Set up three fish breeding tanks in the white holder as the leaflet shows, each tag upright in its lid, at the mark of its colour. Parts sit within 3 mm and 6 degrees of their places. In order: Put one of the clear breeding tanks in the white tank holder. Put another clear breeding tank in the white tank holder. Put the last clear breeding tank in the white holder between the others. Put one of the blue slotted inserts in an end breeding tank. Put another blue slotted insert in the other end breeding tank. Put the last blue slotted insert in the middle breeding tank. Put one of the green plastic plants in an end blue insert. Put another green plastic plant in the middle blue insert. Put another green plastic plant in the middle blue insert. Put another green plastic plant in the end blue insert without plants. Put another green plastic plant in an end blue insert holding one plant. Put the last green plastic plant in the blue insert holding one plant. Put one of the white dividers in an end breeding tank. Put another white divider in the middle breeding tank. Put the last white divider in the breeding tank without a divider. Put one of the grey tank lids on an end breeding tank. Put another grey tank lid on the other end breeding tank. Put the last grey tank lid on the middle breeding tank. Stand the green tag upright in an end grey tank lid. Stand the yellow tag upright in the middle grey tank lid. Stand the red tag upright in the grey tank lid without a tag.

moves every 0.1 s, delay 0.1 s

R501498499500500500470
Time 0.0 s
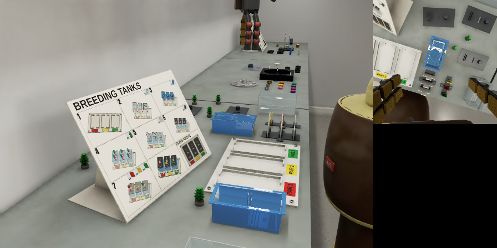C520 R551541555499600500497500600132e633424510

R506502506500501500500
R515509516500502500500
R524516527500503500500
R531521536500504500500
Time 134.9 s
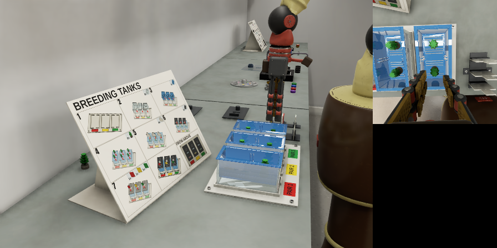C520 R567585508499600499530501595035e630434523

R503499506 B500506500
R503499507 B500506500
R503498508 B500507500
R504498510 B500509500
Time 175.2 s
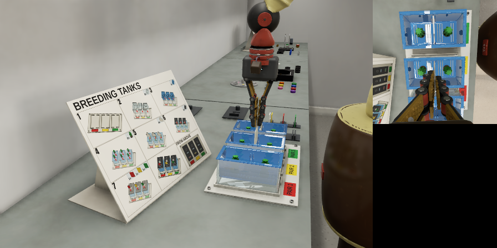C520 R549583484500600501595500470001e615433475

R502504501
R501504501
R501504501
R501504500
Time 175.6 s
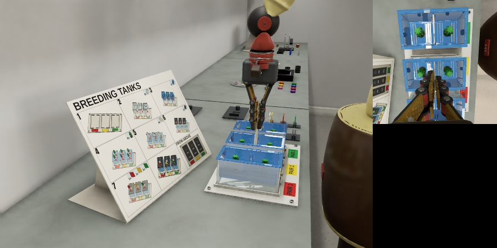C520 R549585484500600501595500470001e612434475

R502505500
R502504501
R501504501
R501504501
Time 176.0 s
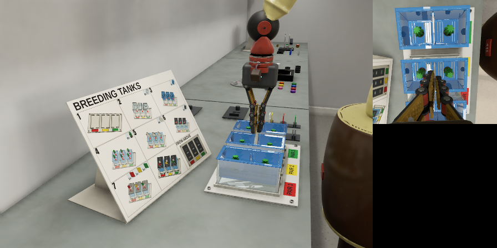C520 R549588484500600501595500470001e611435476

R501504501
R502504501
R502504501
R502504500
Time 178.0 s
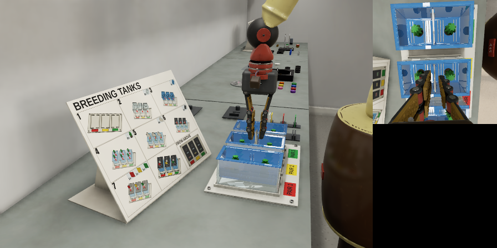C520 R549592484500600500595500470016e607437476

hold
R501484501
R502470504
R506463512
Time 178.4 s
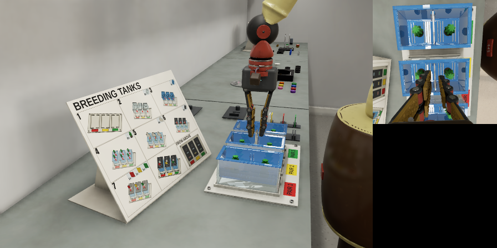C520 R549586485500600501595500470016e613434476

R511465522
R515472536
R519481547500501499500
R522490554500501499500
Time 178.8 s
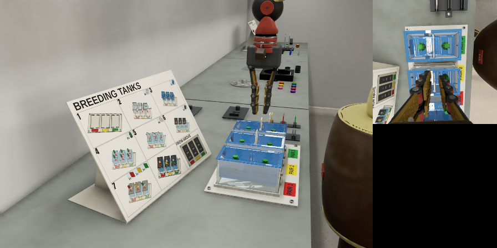C520 R555574499499600500595500470016e624430477

R524496556
R525502556
R525505556
R524509555
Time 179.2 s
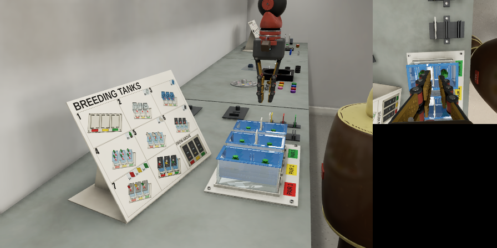C520 R564575523500600499595500469016e624430484

R524513554
R522518549
R519522540501500500500
R513523526
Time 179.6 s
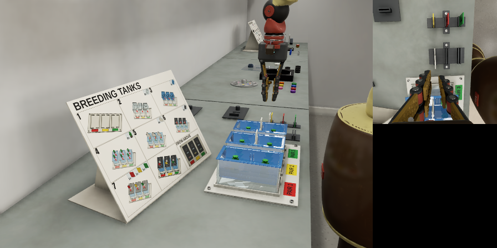C520 R572582544499600499595500469016e619434496

R507521513
R503512504
hold
R501499499
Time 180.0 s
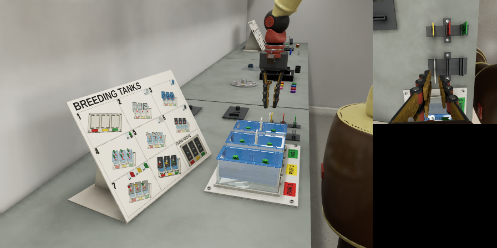C520 R574588548500600499595500469016e617437500

hold
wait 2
R500499499
hold
hold
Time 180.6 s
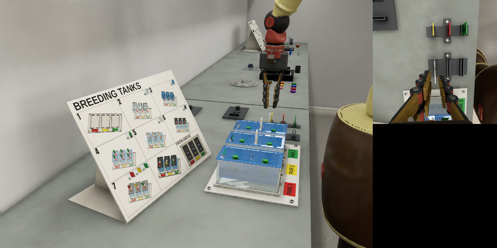C520 R573588548500600500595500469016e616437500

hold
R500505498
R500512498
R501518499
R501519500501500500500
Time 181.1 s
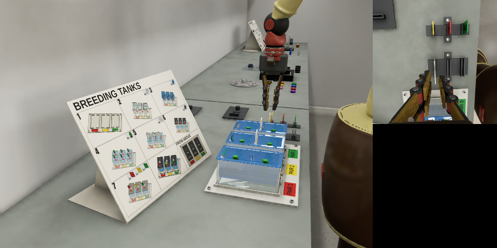C520 R573592548500600500595500469016e614439503

R501516500
R501512498
R501505499
hold
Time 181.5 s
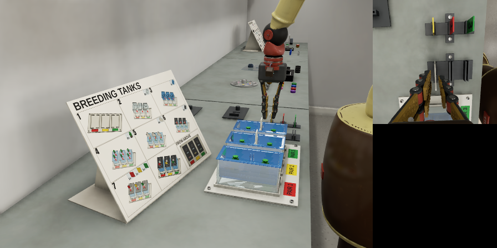C520 R573599548500600500595500469016e611442506

hold
hold
R501499499500500500484
hold
hold
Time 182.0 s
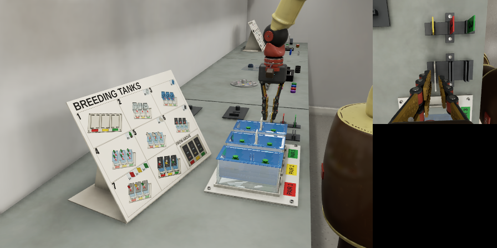C520 R573599548500600501595500469016e611442506

hold
hold
hold
hold
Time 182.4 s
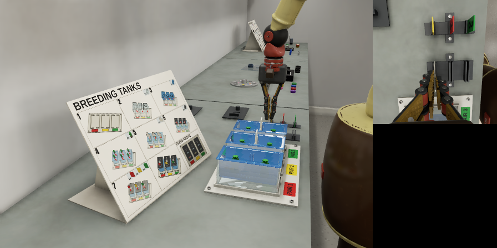C520 R573600548500600500595500469002e611442506

hold
hold
hold
R500483499
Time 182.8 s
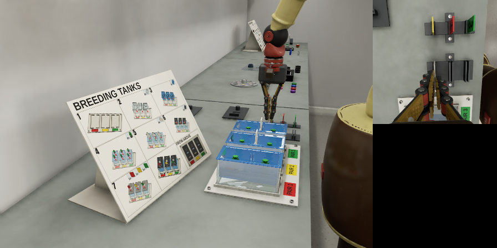C520 R573600548500600500595500469001e611442506

R500466498
R498451493
R495446484
R489449471
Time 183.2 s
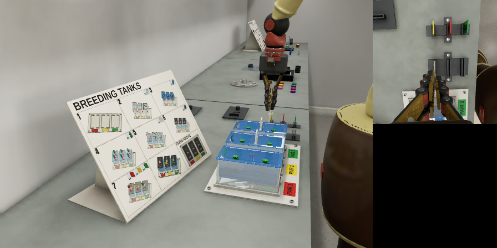C520 R573585546500600501595501469001e620434494

R484457459
R480469449
R478479443
R476488441
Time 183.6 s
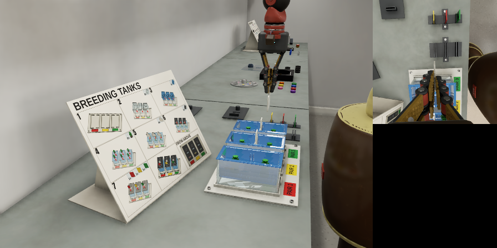C520 R567570530500600502595500469001e627429483

R477494440
R477496439
R477497439
R477497439
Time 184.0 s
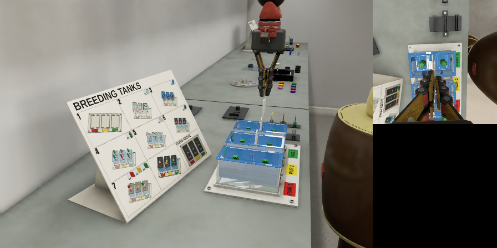C520 R556566501500600502595500469001e630428475

R477498439
R477500439
R477504441
R479511446
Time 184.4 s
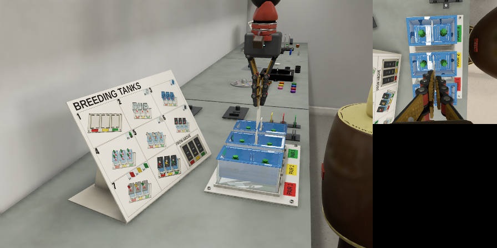C520 R546567474500600502595500469001e623429471

R483516454
R489519469499500501500
R495519484
R499514494
